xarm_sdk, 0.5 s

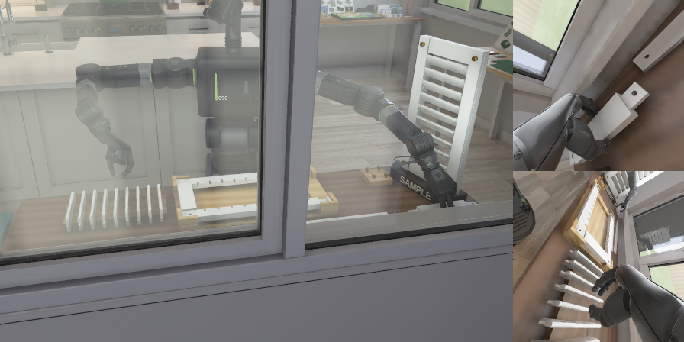R 448 -381 907, 42 -6 -91, 13 99 0, 23, tips 15 28 124, 24 65 125, 7 66 125, -10 40 66, -22 39 59. L 555 687 824, -7 30 -95, -97 -22 0, 43, tips 16 -19 124, 23 -77 125, 6 -77 125, -10 -41 57, -21 -41 52. Base. Camera 1938 30 1653, -89 3 -45, 3 100 1
right.set_servo_cartesian([448.2, -380.7, 907.2, -179.9, 24.9, 172.6])
right.set_gripper_position(200)
right.move_thumb(15.3, 28.1, 123.9)
right.move_index(23.5, 65.5, 125.5)
right.move_middle(6.5, 66.0, 125.0)
right.move_ring(-9.7, 40.5, 65.9)
right.move_little(-21.5, 39.2, 59.2)
left.set_servo_cartesian([554.8, 686.8, 824.3, -180.0, 17.8, -77.1])
left.set_gripper_position(382)
left.move_thumb(15.5, -18.7, 124.4)
left.move_index(22.9, -76.9, 125.2)
left.move_middle(5.7, -76.7, 125.2)
left.move_ring(-9.6, -40.9, 56.9)
left.move_little(-21.4, -41.1, 51.9)
base.move(0.0, 0.0, 0.0)

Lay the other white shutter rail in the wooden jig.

right.set_servo_cartesian([447.7, -381.1, 907.4, -180.0, 25.0, 172.6])
right.set_gripper_position(201)
right.move_thumb(15.4, 27.9, 123.9)
right.move_index(24.1, 65.5, 125.5)
right.move_middle(6.5, 66.2, 125.1)
right.move_ring(-9.7, 40.5, 66.0)
right.move_little(-21.2, 39.4, 59.2)
left.set_servo_cartesian([557.8, 580.6, 870.9, -180.0, 17.8, -77.1])
left.set_gripper_position(249)
left.move_thumb(19.3, -60.2, 109.2)
left.move_index(21.3, -55.0, 120.2)
left.move_middle(5.3, -55.0, 118.0)
left.move_ring(-10.3, -43.5, 55.4)
left.move_little(-21.1, -41.1, 51.8)
